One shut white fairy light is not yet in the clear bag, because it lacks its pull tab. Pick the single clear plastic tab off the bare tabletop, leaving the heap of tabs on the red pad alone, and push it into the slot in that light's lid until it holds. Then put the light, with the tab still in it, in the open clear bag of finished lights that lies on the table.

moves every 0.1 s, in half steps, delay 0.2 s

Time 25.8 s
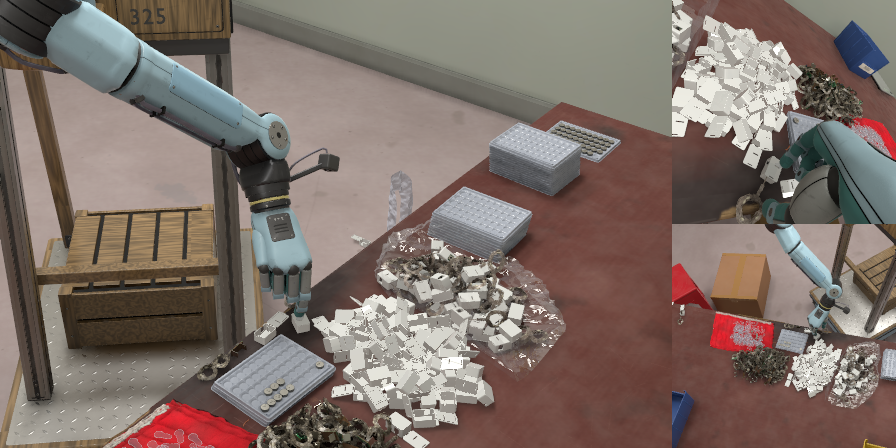C534 R486715520500600499534499406024t515520624i515574625m506543574r490540566l479539559e408601516

hold
R499498502
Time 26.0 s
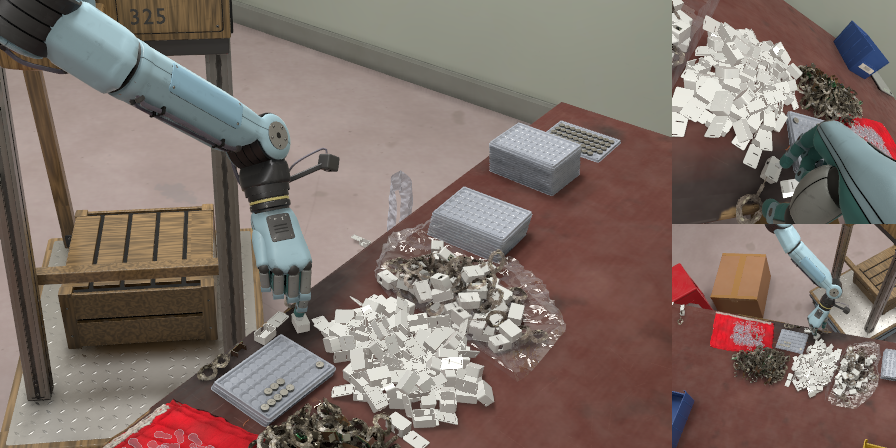C534 R486715520500600499534499406024t515520624i515574625m506543574r490540566l479539559e408601516

hold
Ri500501500
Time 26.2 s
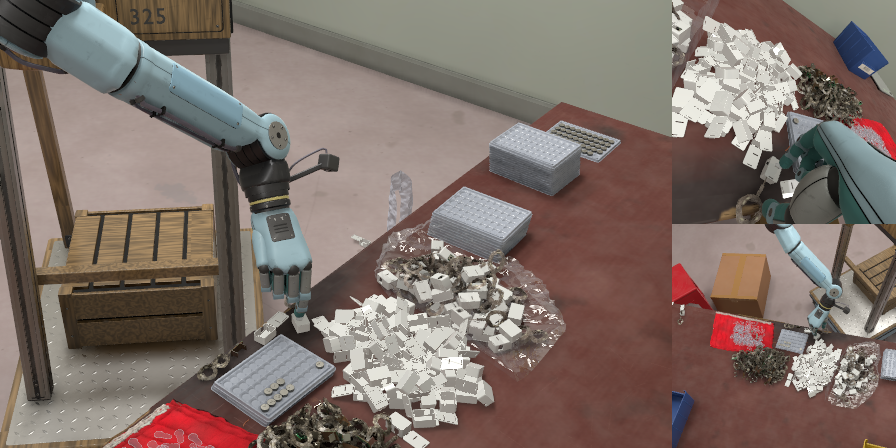C534 R486715520501600499534499406024t515520624i515573626m506543574r490540566l479539559e409601516

hold
hold
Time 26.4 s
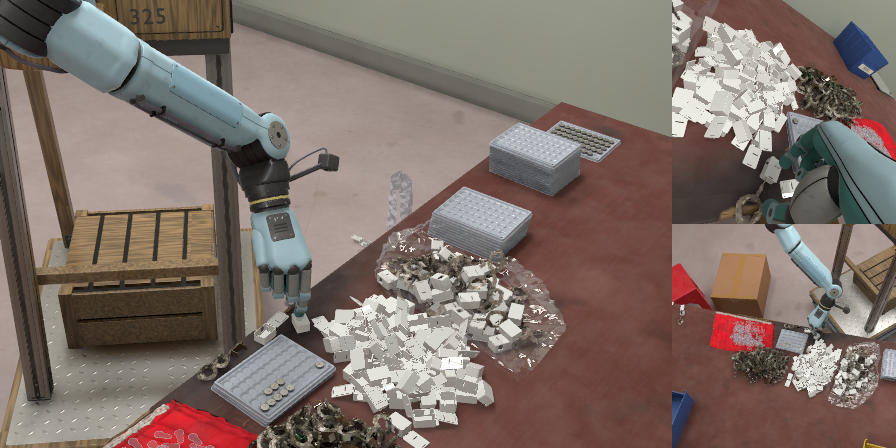C534 R486715520500600499534499406024t515520624i515573626m506543574r490540566l479539559e409600516

hold
R499492502
R499488502
R503488495
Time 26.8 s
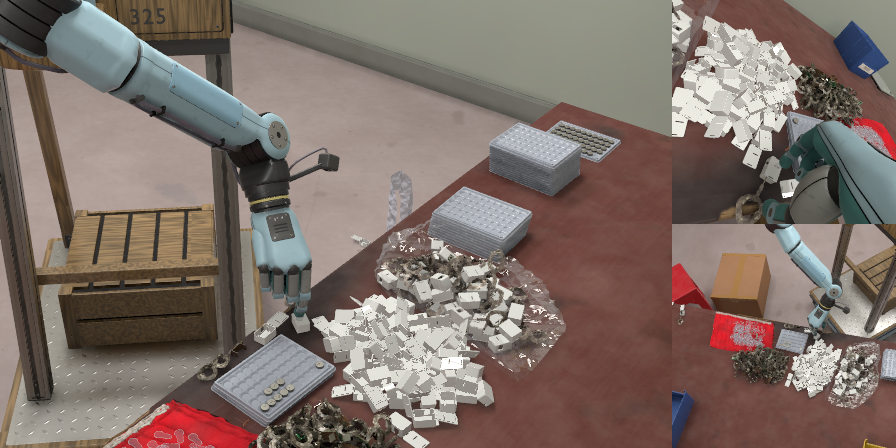C534 R486715520500600499534499406024t515520624i515574626m506543574r490540566l479539559e408600516

R507492486
R511496476502500501500
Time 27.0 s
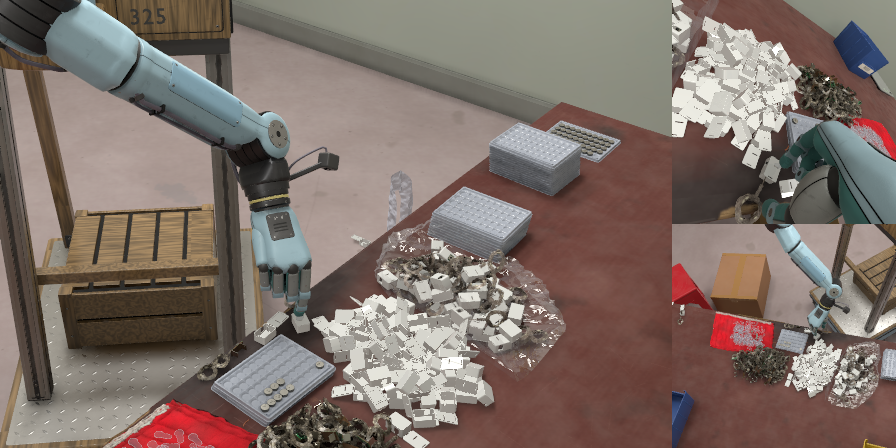C534 R486714520500600499534499406024t515520624i515574626m506543574r490540566l479539559e408600516

R510500473
R507510478
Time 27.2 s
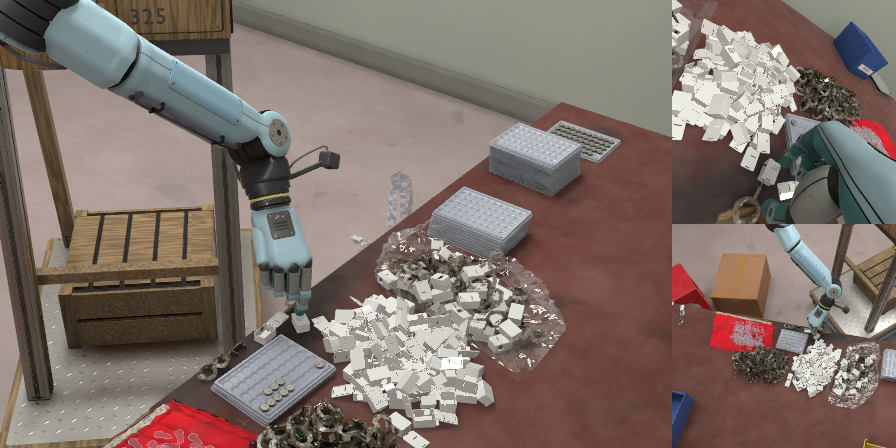C534 R486713519500600499534499406024t515520624i515574626m506543574r490540566l479539559e408599516

R506520487
R502526494
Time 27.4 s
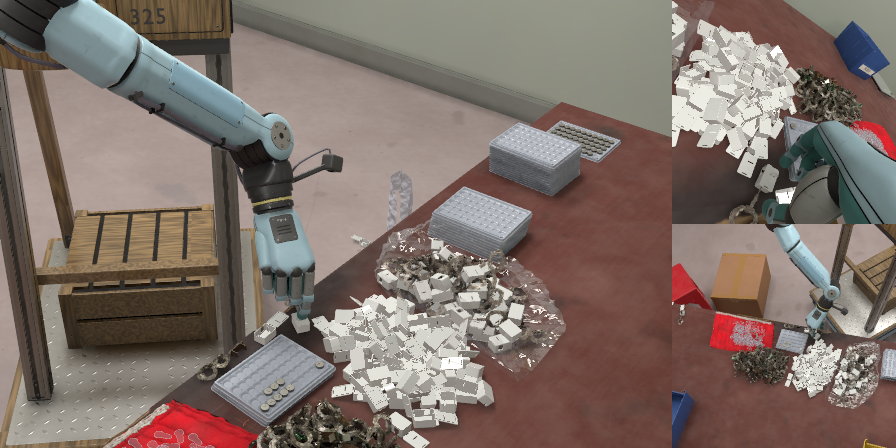C534 R487713517500600500534500406024t515520624i515574626m506543574r490540566l479539559e408599516

R501528498
R499524502e499526494
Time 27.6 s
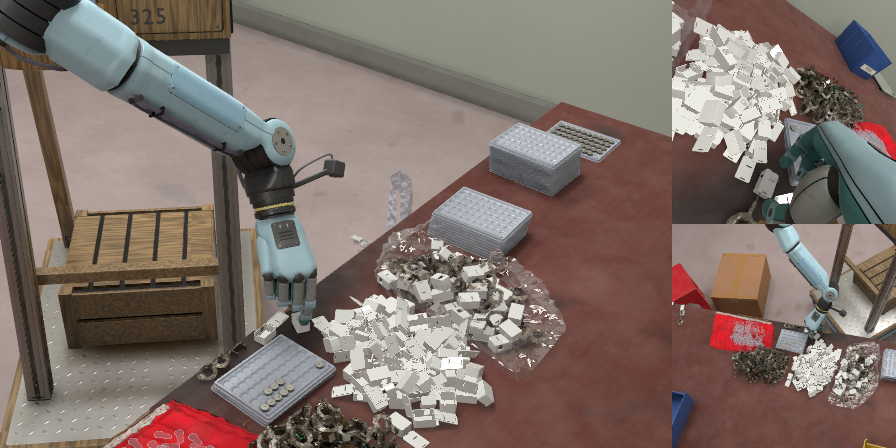C534 R488715515500600500534501406024t515520624i515574626m506543574r490540566l479539559e409600516

R499518502
R499510502
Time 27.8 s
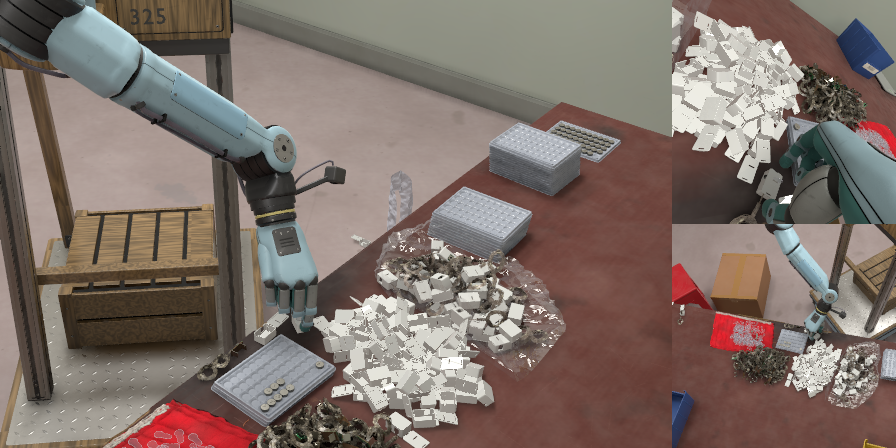C534 R488718515500600500534500406024t515520624i515574626m506543574r490540566l479539559e409602516

hold
hold
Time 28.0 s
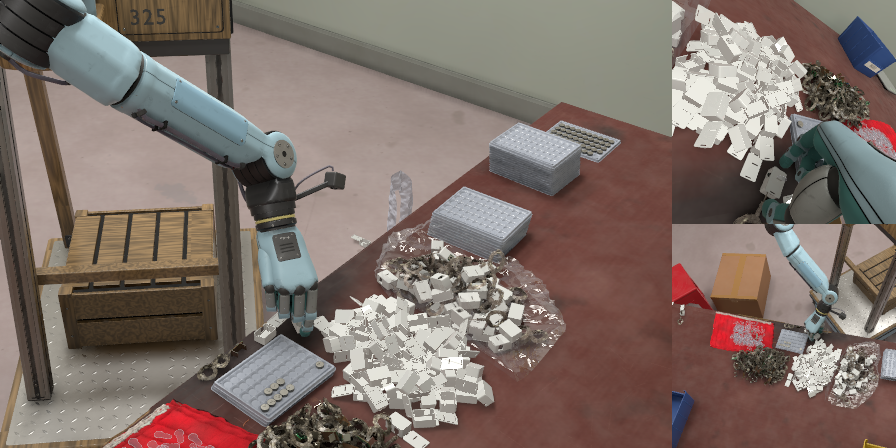C534 R488720515500600500534501406024t515520624i515574626m506543574r490540566l479539559e409604515

hold
Rt500501500i500498500
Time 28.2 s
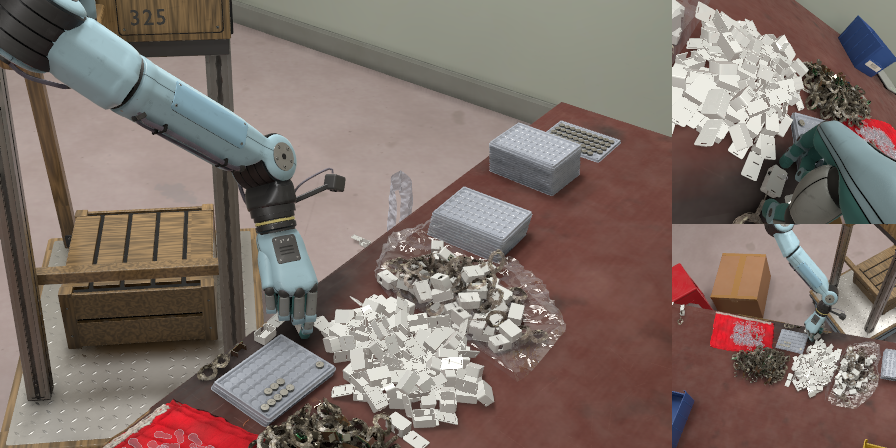C534 R488720515500600500534500406024t515520624i515574626m506543574r490540566l479539559e409605515

Rt500505500i500494500
hold
Ri500494500
Rt500504500i500494500
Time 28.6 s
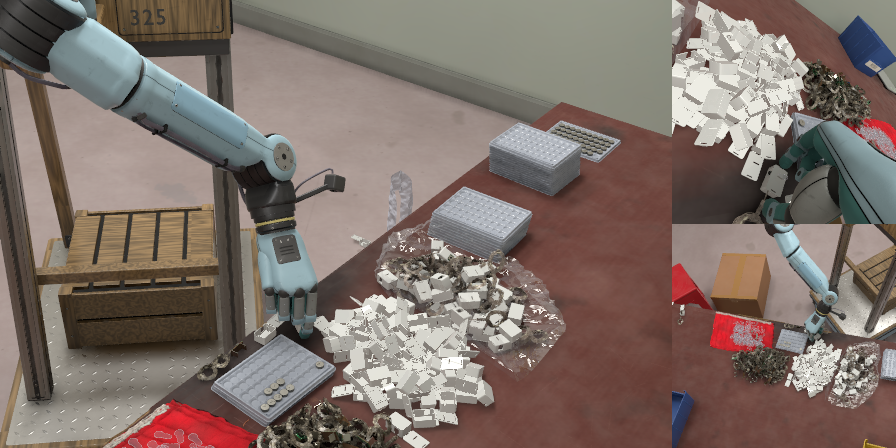C534 R488720515500600500534500406022t515521624i515572626m506543574r490540566l479539559e409605515

Ri500494500
Rt500499500i500498499
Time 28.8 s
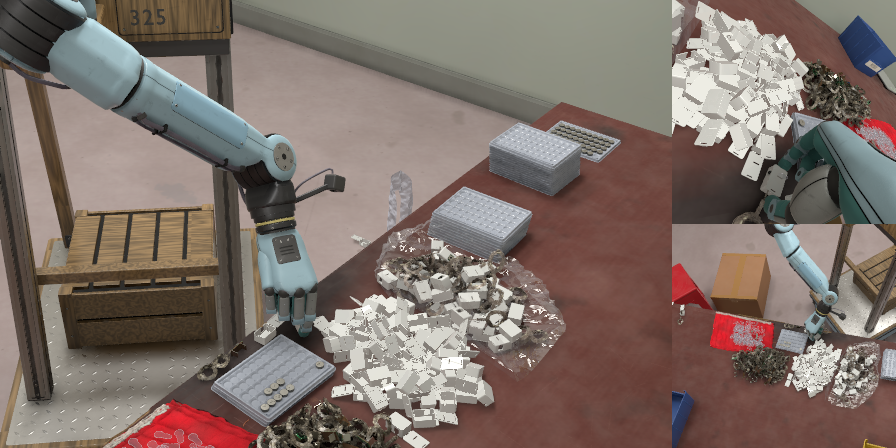C534 R488720515500600500534500406017t515524624i515568626m506543574r490540566l479539559e409605515

Rt500504499i500495498m500500499
Rt501509498i501491497m500500497r500501498l500501498
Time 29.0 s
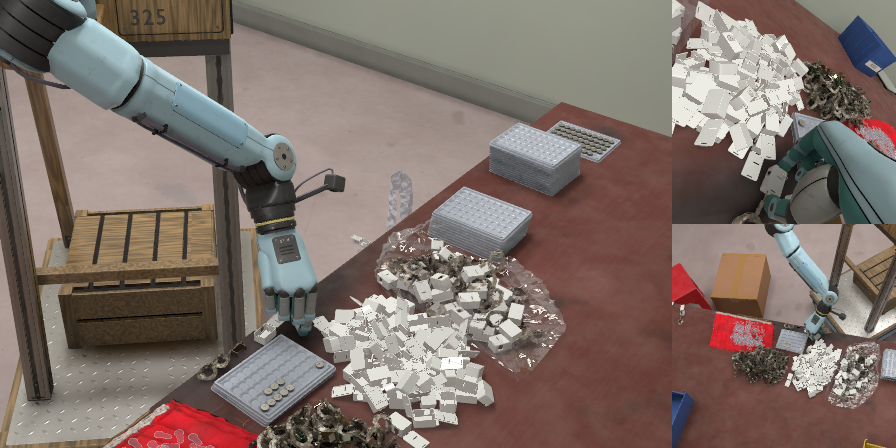C534 R488720515500600500534500406015t515525624i515566626m506543574r490540566l479539559e409605515

Rt501513497i501489497r500500497l501500497
Rm500500497l501501497
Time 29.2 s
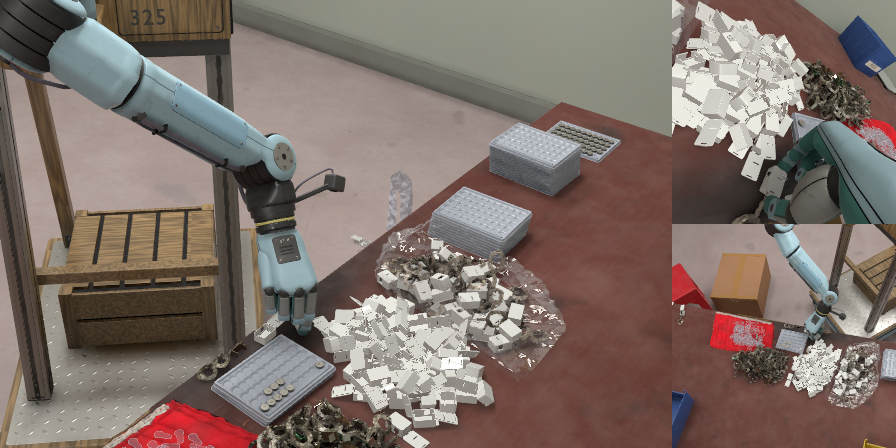C534 R488720515500600500534500406016t515524624i515565625m506543574r490540566l479539559e409605515

Rm500500497r500500497l501501498
Rm500500497r500500497l500500498
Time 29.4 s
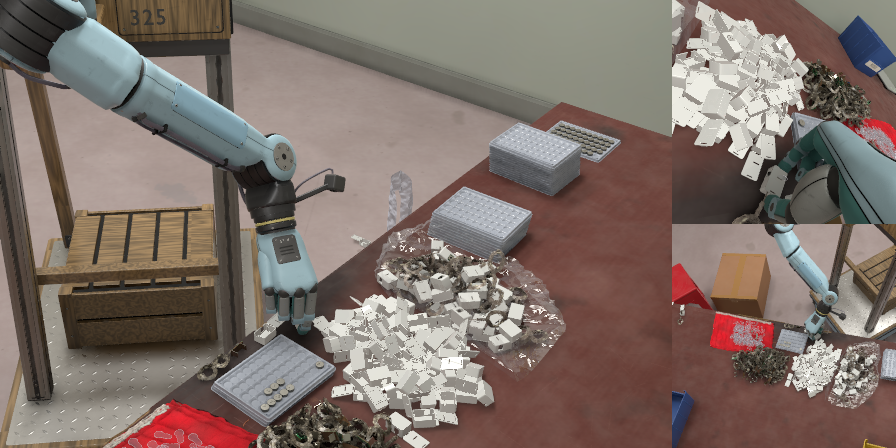C534 R488720515500600500534500406014t515525624i515565625m506544572r490540564l479539558e409605515

Rm500500497l500500498
Rm500500497r500500497l500500498
